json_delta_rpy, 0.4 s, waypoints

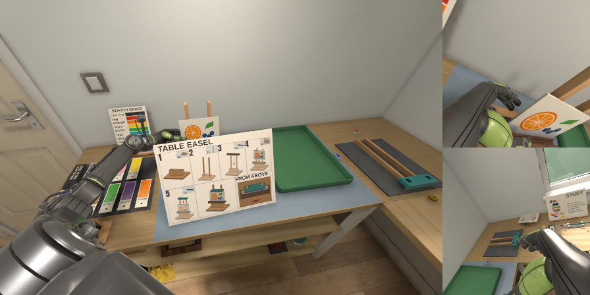R 391 -300 463, 67 51 -54, 57 -82 -5, 96, tips 15 -12 123, 21 106 124, 4 106 125, -13 107 122, -28 104 102. L 566 499 143, 63 -74 -25, -67 -68 29, 52, tips 15 -13 124, 24 -80 125, 6 -80 125, -10 -41 64, -21 -39 59. Base. Head 29 41. Camera 95 41 628, 66 36 -66, 48 -88 0

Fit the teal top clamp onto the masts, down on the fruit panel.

{"right": {"position": {"x": 0.2, "y": -0.2, "z": -0.1}}, "left": {"position": {"x": -12.3, "y": 15.8, "z": 3.3}, "thumb": {"thumb_x": 0.1, "thumb_y": -0.1, "thumb_z": 0.0}, "index": {"index_x": 0.1, "index_y": -0.2, "index_z": 0.0}, "middle": {"middle_x": 0.0, "middle_y": -0.2, "middle_z": 0.0}, "ring": {"ring_x": 0.0, "ring_y": 1.1, "ring_z": 1.5}, "little": {"little_x": 0.0, "little_y": -1.0, "little_z": 1.0}}, "base": {"forward": 0.2, "left": -0.1, "turn_left": 0.0}}
